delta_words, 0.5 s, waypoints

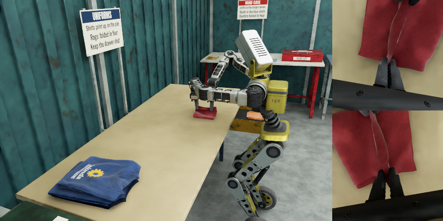R 302 744 1851, -1 99 11, 37 -9 92, 10. L 198 746 1893, 8 99 6, -36 9 -93, 3. Base. Camera 1620, -2 37 93, 100 5 0

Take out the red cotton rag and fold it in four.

R right 5 down 17 away 17 tipaway 1 close 4 L right 6 down 15 away 16 tipaway 1 tipright 1 open 1 B500500500
